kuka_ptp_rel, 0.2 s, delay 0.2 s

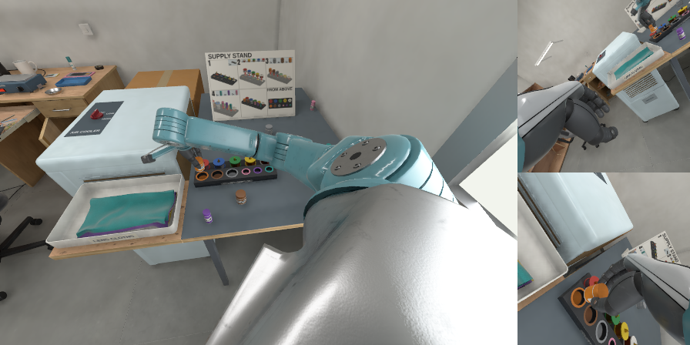R joints 49 43 -37 105 19 -109 62, 520 -366 96, -12 -16 -98, 77 -64 0, 26, tips 16 27 124, 21 68 125, 4 67 124. L joints 83 82 -89 140 49 -38 40, 418 218 148, 20 -14 -97, -80 55 -25, 32, tips 15 -23 124, 21 -70 125, 4 -70 125. Torso joints 306. Base. Head -59 46. Camera 110 -69 523, 36 -60 -72, -86 -51 0

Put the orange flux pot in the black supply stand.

R: PTP_REL {A1 -0.34, A2 -0.05, A3 -0.05, A4 -0.10, A5 -0.23, A6 0.33, A7 0.14}
R: GRIP(10.9)
L: GRIP(31.5)
